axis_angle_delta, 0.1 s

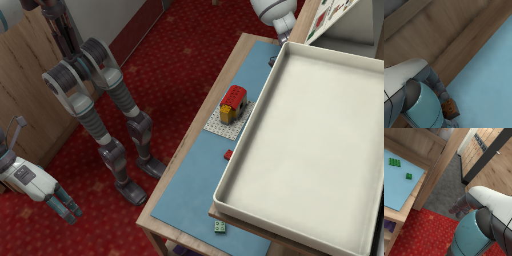R 428 -436 249, 1 1 -100, 100 1 1, 119, tips 21 -14 152, 30 130 154, 6 130 155. L 756 383 32, 2 0 -100, -98 20 -2, 27, tips 21 -25 153, 22 -90 155, 9 -54 93. Base. Camera 1048 -470 1096, -44 40 -80, 78 62 -12

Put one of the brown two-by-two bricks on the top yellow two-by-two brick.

right position: 0.0 0.0 0.0; thumb: 0.0 0.0 0.0; index: 0.0 0.0 0.0
left position: 0.0 0.0 0.0; gripper: 2.1; thumb: 0.0 -0.4 0.1; index: 0.0 0.5 0.0; middle: 0.0 0.0 0.0
base: 0.0 0.0 0.0
